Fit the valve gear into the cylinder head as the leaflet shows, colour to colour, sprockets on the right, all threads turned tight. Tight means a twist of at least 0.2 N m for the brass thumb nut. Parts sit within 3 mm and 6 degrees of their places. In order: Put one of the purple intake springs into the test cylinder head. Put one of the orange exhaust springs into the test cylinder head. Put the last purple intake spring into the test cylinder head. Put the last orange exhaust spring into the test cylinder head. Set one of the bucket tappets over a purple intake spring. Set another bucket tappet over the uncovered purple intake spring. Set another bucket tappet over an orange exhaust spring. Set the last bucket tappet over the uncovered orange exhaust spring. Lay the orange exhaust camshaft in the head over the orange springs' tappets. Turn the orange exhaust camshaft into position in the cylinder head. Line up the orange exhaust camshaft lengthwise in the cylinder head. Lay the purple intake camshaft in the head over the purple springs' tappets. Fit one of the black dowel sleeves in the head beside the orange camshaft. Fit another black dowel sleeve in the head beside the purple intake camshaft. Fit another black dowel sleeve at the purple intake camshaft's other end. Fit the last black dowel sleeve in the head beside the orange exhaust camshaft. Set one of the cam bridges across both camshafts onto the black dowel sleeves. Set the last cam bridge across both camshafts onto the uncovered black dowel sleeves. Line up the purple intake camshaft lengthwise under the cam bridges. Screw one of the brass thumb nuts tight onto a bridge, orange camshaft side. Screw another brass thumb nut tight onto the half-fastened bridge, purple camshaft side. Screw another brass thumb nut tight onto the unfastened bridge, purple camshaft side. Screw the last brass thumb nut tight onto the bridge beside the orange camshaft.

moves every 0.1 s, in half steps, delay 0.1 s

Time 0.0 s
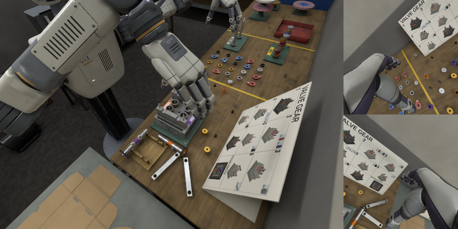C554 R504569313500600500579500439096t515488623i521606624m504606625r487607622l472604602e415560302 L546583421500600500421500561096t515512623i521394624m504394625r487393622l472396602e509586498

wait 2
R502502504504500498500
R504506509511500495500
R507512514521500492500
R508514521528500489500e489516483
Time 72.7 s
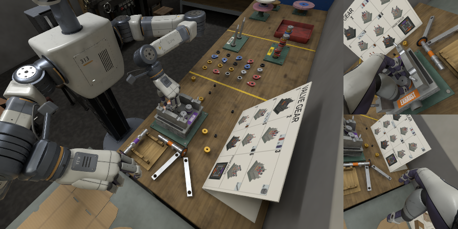C554 R461602281502600499599498510080t515498624i524591625m506596625r490540566l479539560e373606279 L490637361500600499421501561021t515472625i524435626m506436625r490458558l478459552e522591443

R553500590498470487500t500512500i500488500m500488500 Lt500506500i500493500m500493500r500500502l500500502
R555500594499470485500t500512500i500488500m500488500 Lt500504500i500495500r500500503l500500503
R550510589499470485500t500511500i500488500m500488500 L503488505i500498500m500498500r500500504l500501503e498484505
R547528584501468484500t500510500i500489500m500488500 L508466512r500500503l500500503
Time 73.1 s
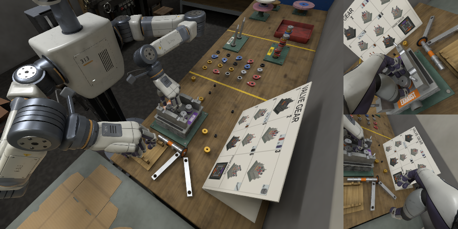C554 R472602300512599500595489530051t515513624i524577625m506581625r490540566l479539560e382609280 L490637361500600499421501561033t515477625i524429626m506429626r490458560l478459555e522591443

R540552572501468484500t500509500i500495500m500489500 L519442526l500500502
R529576555504468485500t500508500i500496500m500495500 L530428543r500500502l500500502
R522594540504470485500t500503500m500496500 L543430561r500500502
R519600535504470485500i500499500m500499500e483568520 L551448573
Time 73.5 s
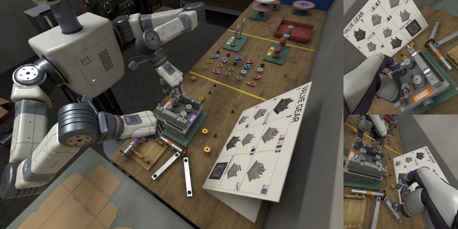C554 R479614313522597504584479550031t515524625i524569626m506570625r490540566l479539560e386618283 L494625368500600498421501561033t515477625i524429626m506430625r490458563l478460557e522586450

R519600535505470487500t500507499i499495499m500495499r500500499l500500499e485562520 L558470583r500501501l501500501
R521600534505470487500t500501500i500499500m500499500r500500499l501500500 L563486587r500501501
R521600534505470488500t500501500r500500501l501500500 L564496589503500501500l501501501
R520598532507470488500i500502500r500500501l500500501 L563502587r500501501
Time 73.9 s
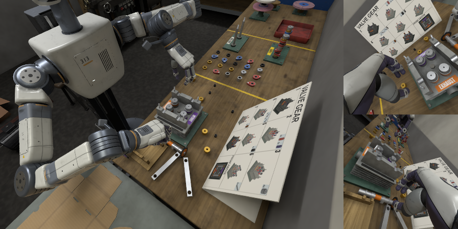C554 R484635321530595513569470566024t515527624i523566625m506567625r490540565l479539559e383632287 L506619385500600499421501561033t515477625i524429626m506430625r490459565l479460558e520586473

R516588528506476490500 L563506587l500501501e452516612
R511574517503486492500 L563512587r500501501
R504546509500492496500 L562518586
R502522504 L560526586
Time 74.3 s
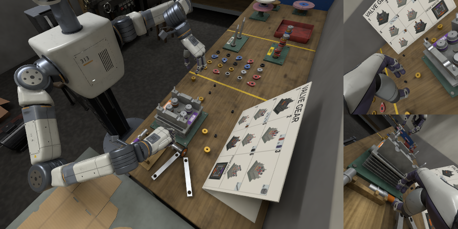C554 R487650326533592520557463574026t515526624i523568625m506567625r490540566l478539560e384643293 L518620400500600499421500561033t515477625i524429626m506430625r490460566l479461559e510590497

L561532584
L560540582
L550538571502498499500
R499500498 L540530559
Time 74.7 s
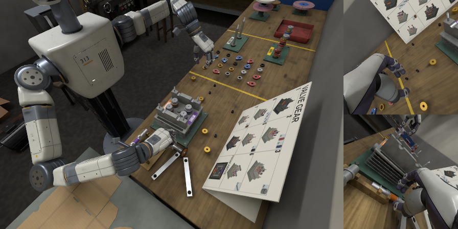C554 R487653326533592521555463575026t515526624i523568625m506567625r490540566l478539560e384644294 L532628420500600500421500561033t515477625i524429626m506430625r490460566l478461560e497595514

L527520538
L512510516
L504502503
hold
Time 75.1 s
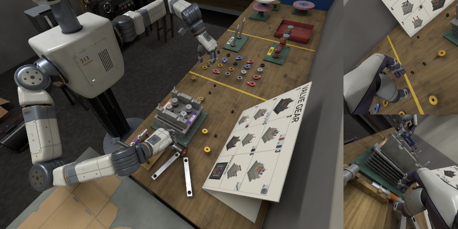C554 R487653326533592521555463575026t515526624i523568625m506567625r490540566l478539560e384644294 L536631426500600500420500560033t515477625i524429626m506430625r490460566l478461560e491596519

hold
R507514505
R513530509
R516536510
R512528507
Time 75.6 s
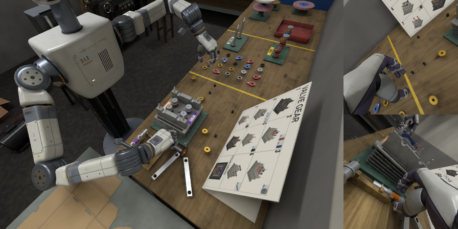C554 R489657327533592521556463574026t515526624i523568625m506567625r490540566l478539560e384645295 L536631426500600500420500560033t515477625i524429626m506430625r490460566l478461560e491596519

R506516504
hold
hold
Rt501505500i500496500m500495500
hold
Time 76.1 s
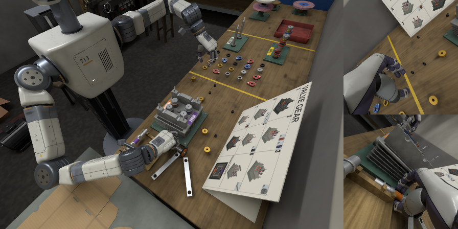C554 R490659328533592521556463575026t514526624i523568625m506567625r490540566l478539560e385647297 L536631426500600500420500560033t515477625i524429626m506430625r490460566l478461560e491596519

Ri500496500m500495500
Rt500504500i500496500m500495500
Rt500504500i500496500m500499499
Rt500504500i500496500m500500499
